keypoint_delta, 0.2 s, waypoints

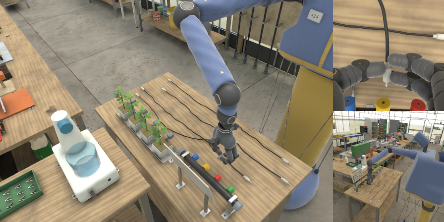R 180 909 669, 1 100 0, 60 0 -80, 3, tips 0 -15 158, 15 8 161, -15 13 161. Base. Camera 1849, -5 67 74, 100 8 0

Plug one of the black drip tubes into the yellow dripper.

R473510491505499496498499502t500509496i500491495m500492496 B500500500
